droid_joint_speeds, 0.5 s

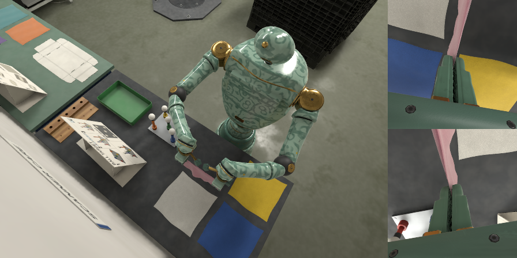R joints 77 15 -67 73 113 -128 7, 545 -86 198, -1 0 -100, 100 2 -1, 2. L joints 69 16 -53 79 112 -142 14, 541 119 199, 1 0 -100, -100 -1 -1, 2. Torso joints 367. Base. Camera 847 144 1227, -40 -26 -88, -60 80 4

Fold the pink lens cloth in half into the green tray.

[0.00, 0.00, 0.00, 0.00, 0.00, 0.00, 0.01, 0.99, 0.00, 0.01, 0.00, 0.01, 0.00, 0.00, 0.00, 1.00, 0.000, 0.001, -0.109, 0.000]
